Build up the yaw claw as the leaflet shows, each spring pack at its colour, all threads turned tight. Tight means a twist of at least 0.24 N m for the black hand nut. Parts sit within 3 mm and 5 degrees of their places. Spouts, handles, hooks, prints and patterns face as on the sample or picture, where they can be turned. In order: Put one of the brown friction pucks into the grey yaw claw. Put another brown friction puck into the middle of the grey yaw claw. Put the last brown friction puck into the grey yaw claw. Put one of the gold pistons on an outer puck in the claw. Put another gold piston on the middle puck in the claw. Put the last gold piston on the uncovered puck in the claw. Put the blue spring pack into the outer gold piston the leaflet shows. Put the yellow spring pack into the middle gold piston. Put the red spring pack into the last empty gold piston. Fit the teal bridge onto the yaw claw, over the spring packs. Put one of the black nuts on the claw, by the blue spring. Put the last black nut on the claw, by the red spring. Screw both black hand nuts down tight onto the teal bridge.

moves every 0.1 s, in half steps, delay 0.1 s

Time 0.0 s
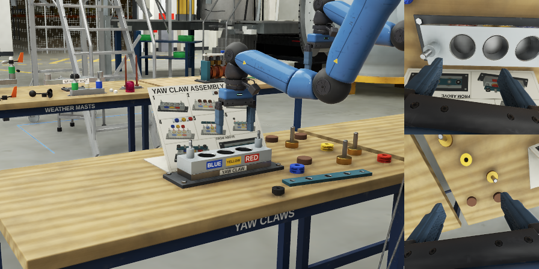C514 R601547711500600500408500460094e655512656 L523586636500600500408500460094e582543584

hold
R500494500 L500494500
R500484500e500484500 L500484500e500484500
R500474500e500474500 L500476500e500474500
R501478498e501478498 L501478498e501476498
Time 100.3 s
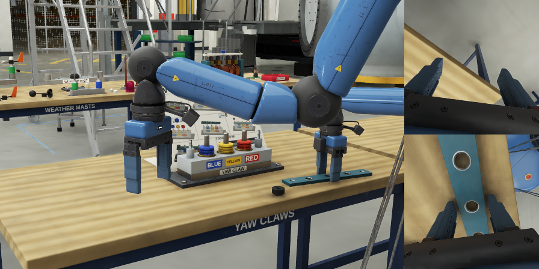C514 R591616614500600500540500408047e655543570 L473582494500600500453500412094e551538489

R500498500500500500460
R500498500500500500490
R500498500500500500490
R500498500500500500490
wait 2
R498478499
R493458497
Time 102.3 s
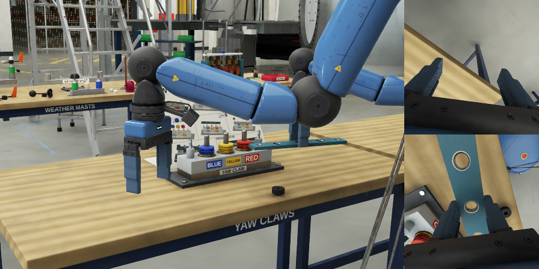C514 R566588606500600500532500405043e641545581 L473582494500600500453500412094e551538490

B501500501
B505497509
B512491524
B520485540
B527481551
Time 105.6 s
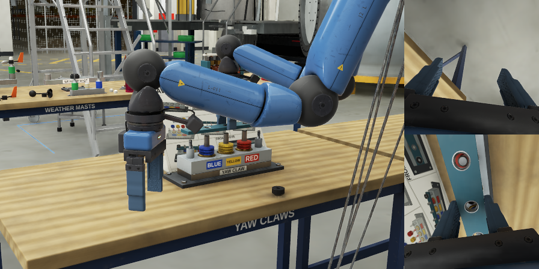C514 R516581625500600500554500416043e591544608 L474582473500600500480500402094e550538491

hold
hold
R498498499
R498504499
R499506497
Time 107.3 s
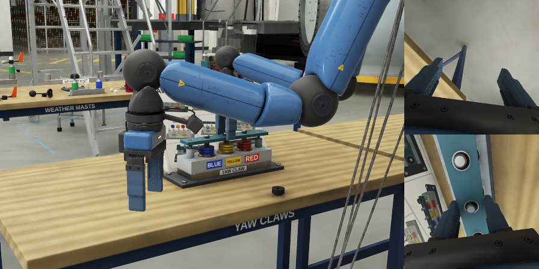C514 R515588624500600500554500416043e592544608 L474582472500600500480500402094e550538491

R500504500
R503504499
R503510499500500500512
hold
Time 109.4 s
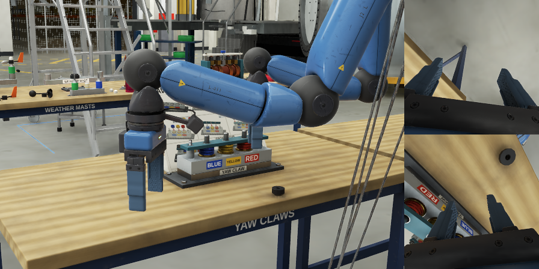C514 R535588600500600500507500400052e613545605 L474582472500600500480500402094e550538491

R546540435500538500500
R546532435498536499500
R539528441497532501500
R530528452498526499500
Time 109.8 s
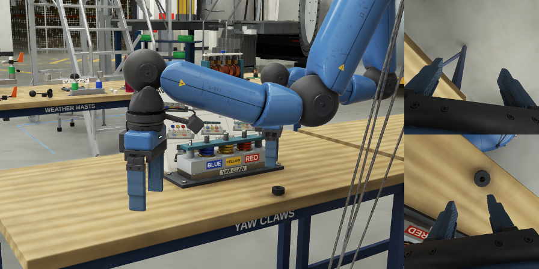C514 R546598584500600501476500403052e621544610 L474582472500600500480500402094e550538491

R520528469498514499500
R508524486
R502514495
hold
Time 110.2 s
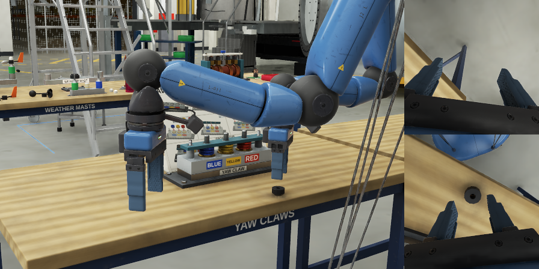C514 R550603579500600500467500405052e622543613 L474582472500600500480500402094e550538491

hold
hold
R498514499
R496530498
R498538499
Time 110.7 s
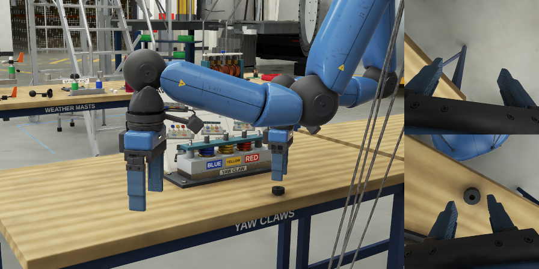C514 R549605578500600500468500405052e622544612 L474582472500600500480500402094e550538491

R500538500
R500530500
R500522500500500500460
R500512500500500500460
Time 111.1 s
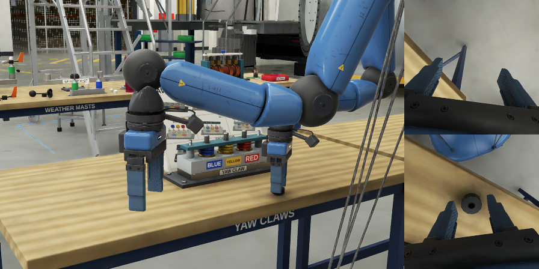C514 R549613578500600500468500405052e621544612 L474582472500600500480500402094e550538491

R500504500500500500460
R500500500
R502500501500500500460
R502500501500500500466
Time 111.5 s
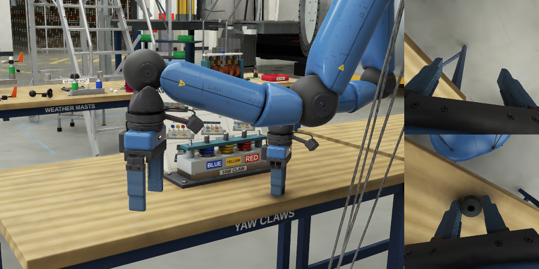C514 R549614578500600500468500405034e620544612 L474582472500600500480500402094e550538491

hold
hold
R500500500
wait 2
R497482501
R492466503
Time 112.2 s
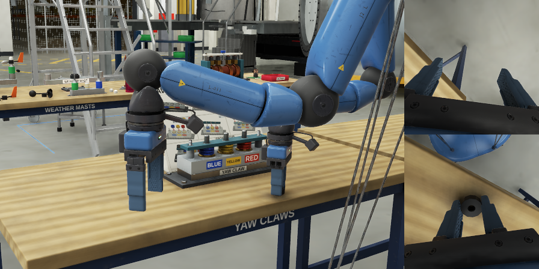C514 R549614578500600500468500405034e621544612 L474582472500600500480500402094e550538491

R470456513500502500500
R443452525500506500500
R425454533502508501500
R416458533502508501500
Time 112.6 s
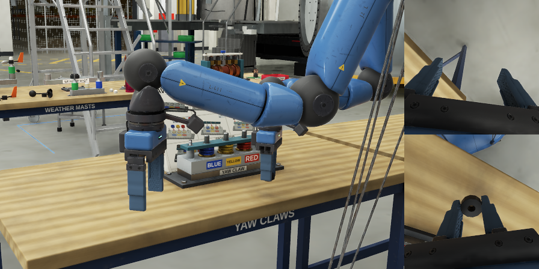C514 R540604582500600499465499406034e617544609 L474582472500600500480500402094e550538491

R415460535500510500500
R415458535500510500500
R419456535502510501500
R419452536502510501500
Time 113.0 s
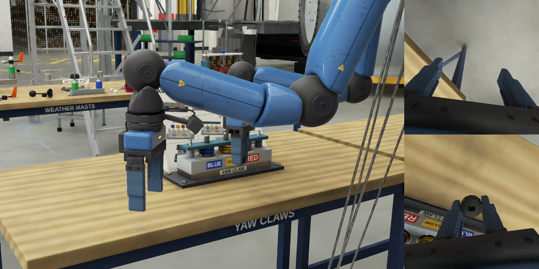C514 R521595590500600499458499409034e602545604 L474582472500600500480500402094e550538491

R422452538500508500500
R423452541500508500500
R424456543502508501500
R426460544502508501500
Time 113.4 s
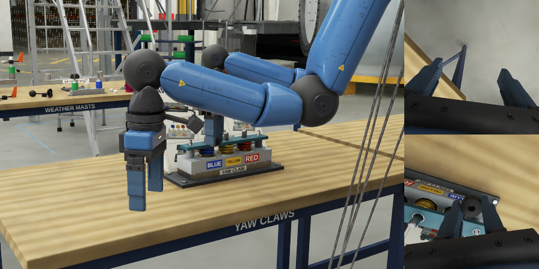C514 R504585599500600500452500412034e584543603 L474582472500600500480500402094e550538491

R437472540500508500500
R448484534500506500500
R467498521
R484508511
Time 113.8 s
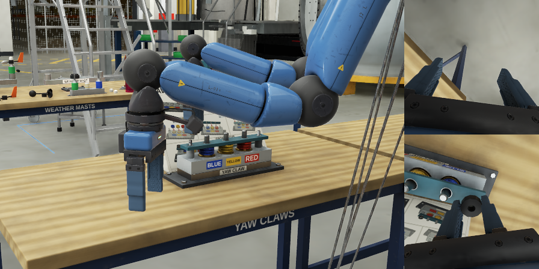C514 R491580607500600500448500415034e570538605 L474582472500600500480500402094e550538491

R494508504
hold
hold
R503506499
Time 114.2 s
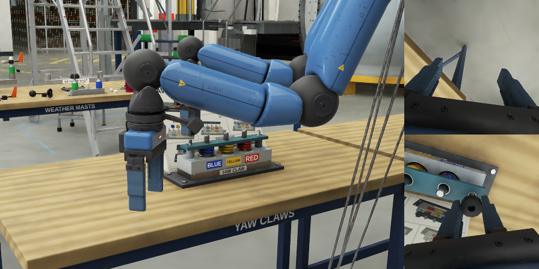C514 R489581608500600500448500415034e568537606 L474582472500600500480500402094e550538491

R501514498
R501516498
R501514498
R503514499
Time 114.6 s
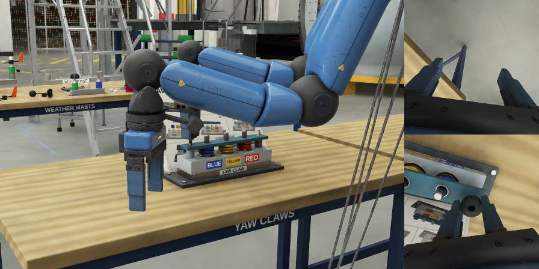C514 R489584608500600500448500415034e568537606 L474582472500600500480500402094e550538491

R500512500500500500512
R500508500
R503504499
hold
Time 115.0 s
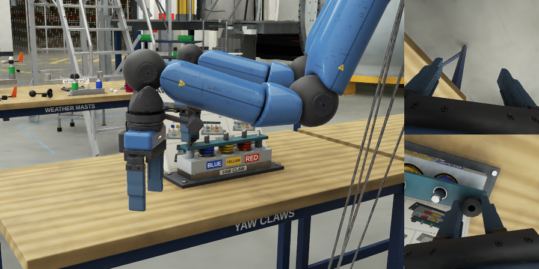C514 R489586608500600500448500415035e569538606 L474582472500600500480500402094e550538491

hold
hold
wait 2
R499482502500500500506
R504464506
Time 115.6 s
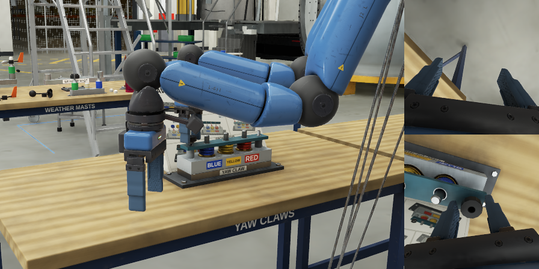C514 R490587608500600500448500415046e569538606 L474582472500600500480500402094e550538491

R519460532501502503500
R538468563503504503500
R550476581502504505500
R557484588502504505500
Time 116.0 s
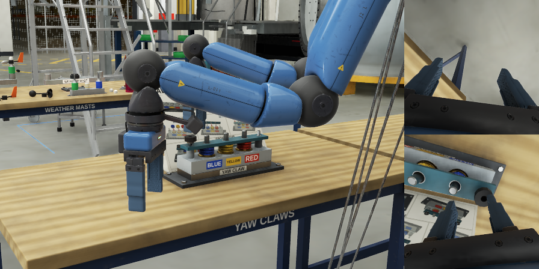C514 R494579615499600501447500415052e572539608 L474582472500600500480500402094e550538491

R559490589505504504500
R559494589507504505500
R560496587506506507500
R562498588504506506500
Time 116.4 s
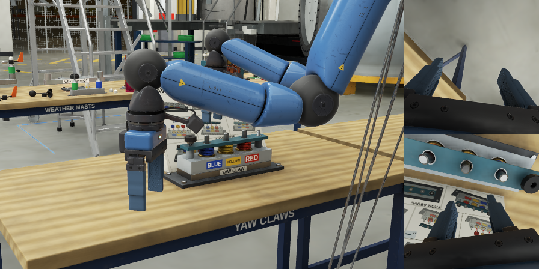C514 R507577634494600504444500417052e583542611 L474582472500600500480500402094e550538491

R563500586505504504500
R565500585505504504500
R569502582507506505500
R571504581507506505500
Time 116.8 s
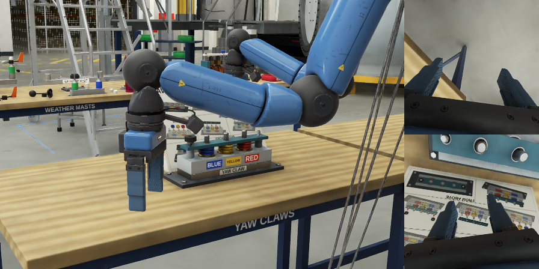C514 R521576653490599506441499419052e592544612 L474582472500600500480500402094e550538491

R573504578505504504500
R574506576505504504500
R573508578507506505500
R573510578507506505500
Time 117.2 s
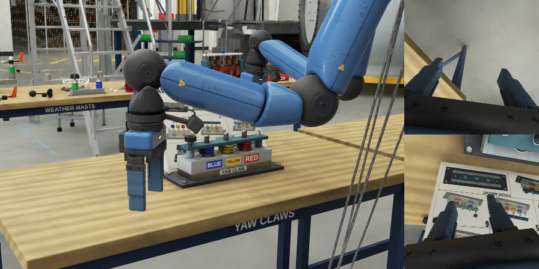C514 R537577671486598510438499421052e599545611 L474582472500600500480500402094e550538491

R570514581507506505500
R563518585505506504500
R548524591505504504500
R529530598507504505500
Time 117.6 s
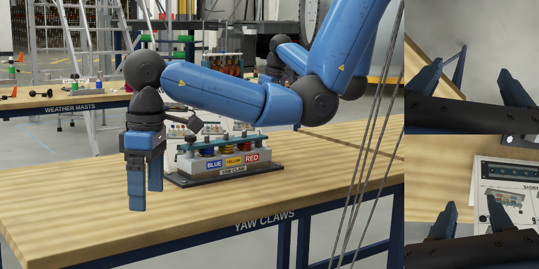C514 R552580688482597514435499424052e601545613 L474582472500600500480500402094e550538491

R502532601507506505500
R478534600505506504500
R458536595505506504500
R446536588507506505500
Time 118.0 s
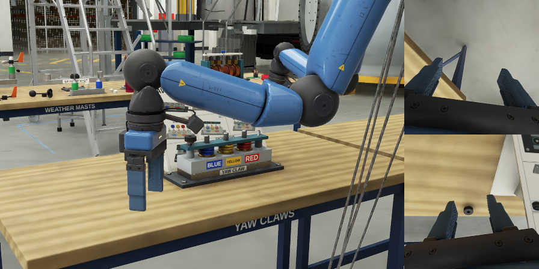C514 R554587710479596518432499427052e597542626 L474582472500600500480500402094e550538491

R440536583507504505500
R438538578507504505500
R441538564507504505500
R451536546505504504500
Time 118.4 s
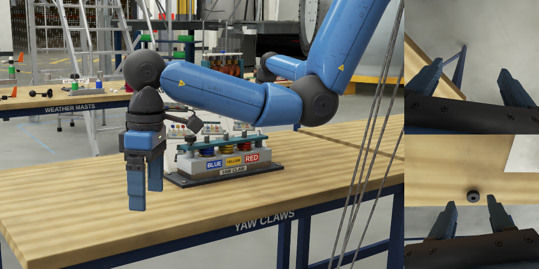C514 R543596728477595523429500429052e589536642 L474582472500600500480500402094e550538491

R467528529
R481522514
hold
R496502500
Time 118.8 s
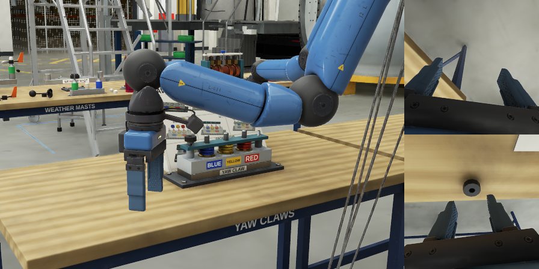C514 R536603736476594525428500430052e584530651 L474582472500600500480500402094e550538491

hold
hold
R498514499
R498530499
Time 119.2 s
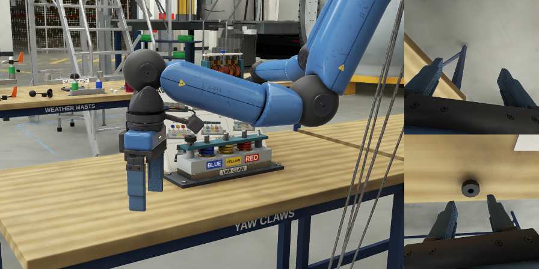C514 R535603736475594525428500430052e583530651 L474582472500600500480500402094e550538491

R498538499
R500538500
R500530500
R501520498500500500460
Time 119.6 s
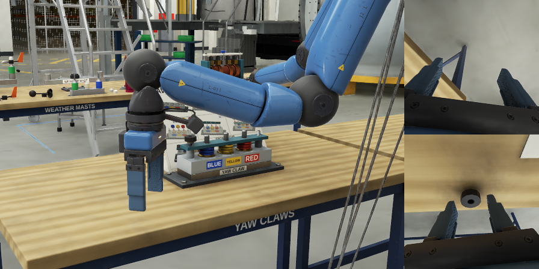C514 R535611736475594525428500430052e582527654 L474582472500600500480500402094e550538491

R500510500500500500460
R500504500500500500460
hold
hold
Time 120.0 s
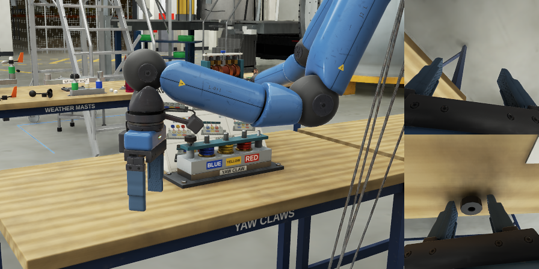C514 R535614736475594525428500430052e581526656 L474582472500600500480500402094e550538491

hold
hold
hold
R500500500500500500460
hold
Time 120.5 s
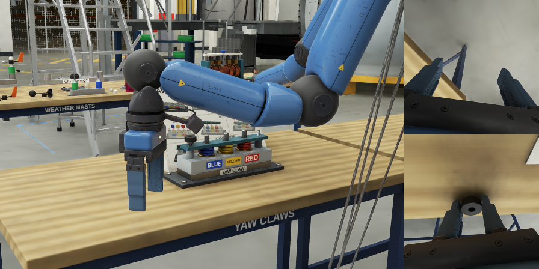C514 R535614736475594525428500430034e581526655 L474582472500600500480500402094e550538491

hold
R503482499
R504462495
R517446481
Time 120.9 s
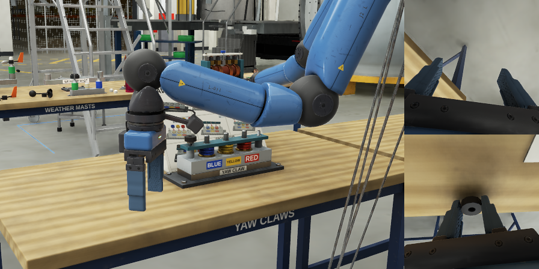C514 R535612736476594525428500430034e582527654 L474582472500600500480500402094e550538491

R530440465
R544442449
R552446436
R555452424
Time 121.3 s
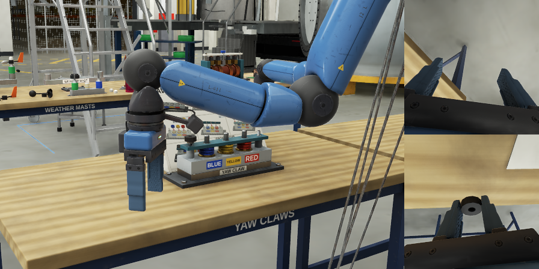C514 R542599727476594525428500430034e589536642 L474582472500600500480500402094e550538491

R555458419
R548460414
R539460410
R521458407500502500500
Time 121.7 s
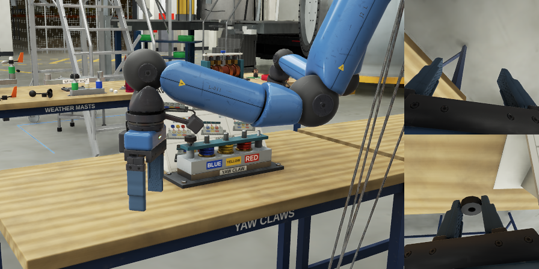C514 R554589709475593526428500431034e598543623 L474582472500600500480500402094e550538491

R500456406
R479456408
R460458413
R448464414
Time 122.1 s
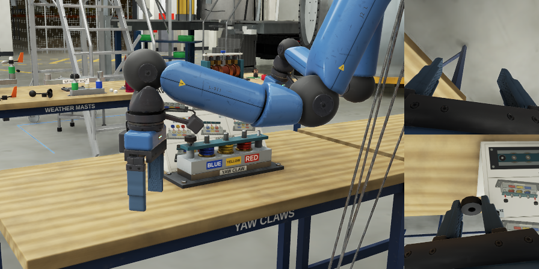C514 R552580688476593526427501431034e604545607 L474582472500600500480500402094e550538491

R447472411
R456482406
R467490400
R480498395
